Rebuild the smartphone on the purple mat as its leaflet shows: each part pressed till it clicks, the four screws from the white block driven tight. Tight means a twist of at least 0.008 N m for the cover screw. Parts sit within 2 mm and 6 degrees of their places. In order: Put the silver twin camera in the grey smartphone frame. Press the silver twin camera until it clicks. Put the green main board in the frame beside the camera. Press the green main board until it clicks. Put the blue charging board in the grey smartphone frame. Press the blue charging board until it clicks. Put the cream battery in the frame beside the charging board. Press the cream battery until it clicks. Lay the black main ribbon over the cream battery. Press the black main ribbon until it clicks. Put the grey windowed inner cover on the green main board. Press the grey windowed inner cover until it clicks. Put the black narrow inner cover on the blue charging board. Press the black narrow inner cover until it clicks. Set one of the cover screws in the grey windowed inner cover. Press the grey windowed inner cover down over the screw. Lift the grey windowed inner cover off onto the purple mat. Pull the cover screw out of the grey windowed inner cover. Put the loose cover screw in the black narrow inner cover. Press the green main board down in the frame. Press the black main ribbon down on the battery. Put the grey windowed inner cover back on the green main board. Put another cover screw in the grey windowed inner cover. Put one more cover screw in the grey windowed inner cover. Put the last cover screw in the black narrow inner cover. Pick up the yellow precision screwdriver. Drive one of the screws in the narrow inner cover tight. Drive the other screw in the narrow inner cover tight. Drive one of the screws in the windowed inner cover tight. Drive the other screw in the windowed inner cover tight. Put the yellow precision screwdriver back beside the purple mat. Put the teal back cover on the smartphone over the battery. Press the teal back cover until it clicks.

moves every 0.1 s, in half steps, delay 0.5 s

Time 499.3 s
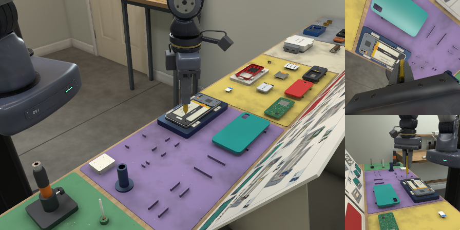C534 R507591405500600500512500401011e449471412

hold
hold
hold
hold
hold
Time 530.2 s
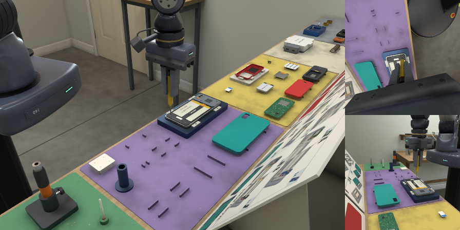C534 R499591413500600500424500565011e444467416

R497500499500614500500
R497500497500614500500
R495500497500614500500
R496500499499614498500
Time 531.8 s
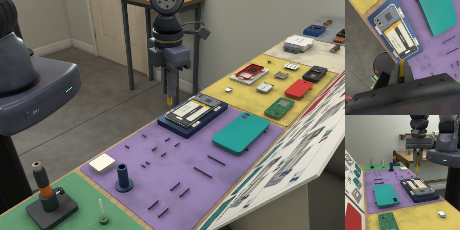C534 R498591413499600500547500412011e444467416

hold
R499498498
R499496498500492500500
R499496498500452500500
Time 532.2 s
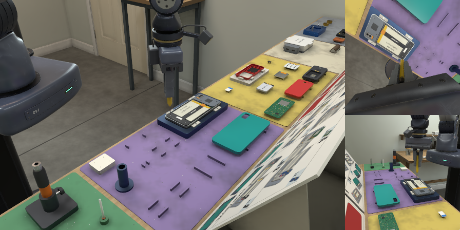C534 R498591413500600500519500402011e444467416

R497496499500408500500
R499498498500388500500
R499498498500386500500
R499500498500388500500
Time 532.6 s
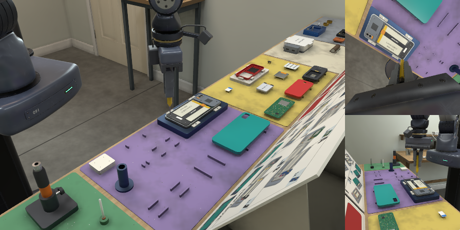C534 R497591413500600500519500402011e444467416

R499498498500388500500
R501498497500384500500
R502498499500384500500
R500500500501386502500
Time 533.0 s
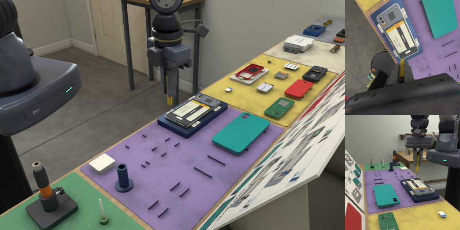C534 R498590413500600500570500429011e443466416

R500500500500384500500
R500498500500386500500
R500498500500384500500
R501500502500386500500
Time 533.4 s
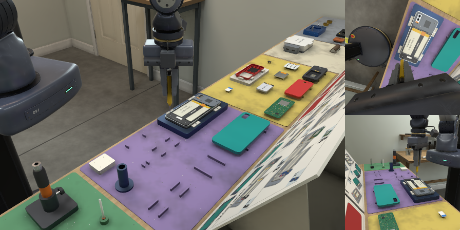C534 R498590412500600500600500508011e444466416

R501500502500386500500
R499498503500384500500
R498498501500386500500
R496498501500386500500
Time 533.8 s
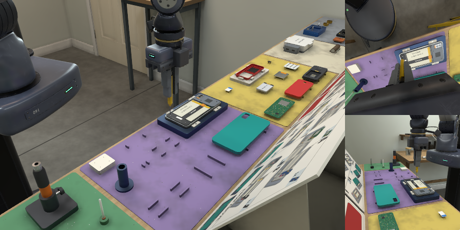C534 R498590413500600500557500582011e444467416

R496500501500386500500
R496500501500386500500
R497498499500384500500
R497498499500384500500
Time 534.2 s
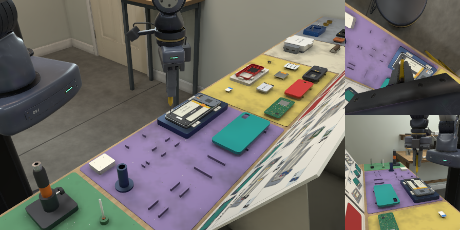C534 R499590413500600500473500596011e444467416

R496498499500386500500
R496498499500386500500
R496498499499384498500
R497500499500384500500
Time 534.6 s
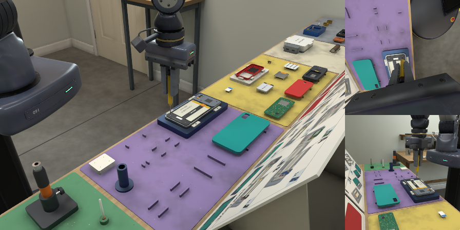C534 R498590414500600500409500542011e444467416

R497500497500392500500
R497498497500432500500
hold
R498498501500496500500
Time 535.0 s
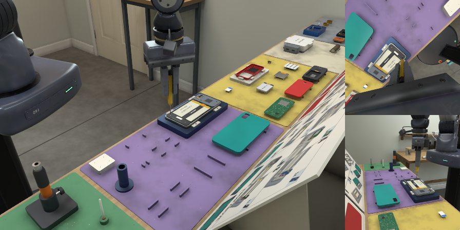C534 R498590414500600500410500457011e444467416

hold
hold
R497502499
R497504499
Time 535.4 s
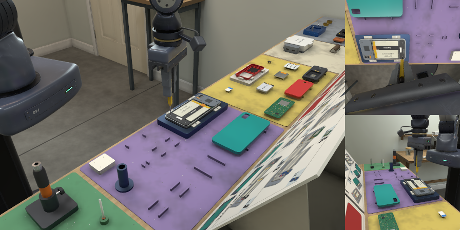C534 R498590413500600500462500408011e443466416

hold
hold
hold
R500502500500548500500
